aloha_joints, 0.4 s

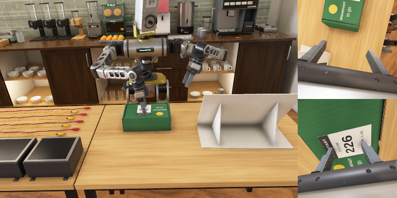R joints 79 14 -75 74 -99 89 -32, 511 -7 96, 1 17 -98, -100 1 -1, 66. L joints 74 62 -55 107 100 -87 -50, 450 228 210, 19 -42 -89, -98 1 -21, 100. Torso joints 364. Base. Camera 1588 48 702, -89 -2 -46, -1 100 -4
[1.294, 1.090, -0.959, 1.860, 1.743, -1.514, -0.869, 0.91, 1.374, 0.240, -1.315, 1.287, -1.733, 1.559, -0.551, 0.60, 0.364, 0.000, 0.000, 0.000]

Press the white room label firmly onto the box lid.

[1.295, 1.090, -0.959, 1.860, 1.743, -1.515, -0.868, 0.91, 1.411, 0.377, -1.253, 1.448, -1.672, 1.606, -0.526, 0.90, 0.363, 0.000, 0.000, 0.000]
